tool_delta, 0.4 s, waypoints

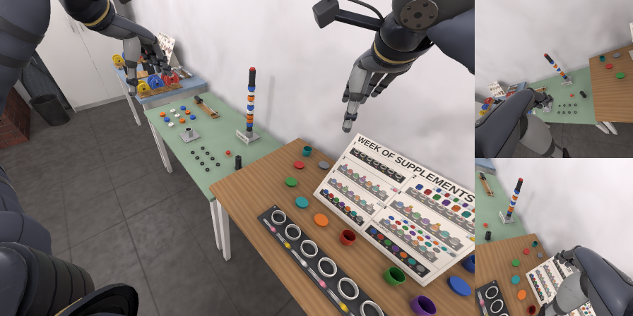R 225 208 358, 0 100 0, 39 0 92, 96, tips 15 -12 123, 21 106 124, 4 106 125, -13 107 122, -28 104 102. L -198 186 456, 0 100 0, -39 0 -92, 96, tips 15 12 123, 21 -106 124, 4 -106 125, -13 -107 122, -28 -104 102. Base. Head 23 44. Camera 705, 0 69 72, 100 0 0

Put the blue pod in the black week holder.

R501504502501500500500 L500496502499500500500 B604500501
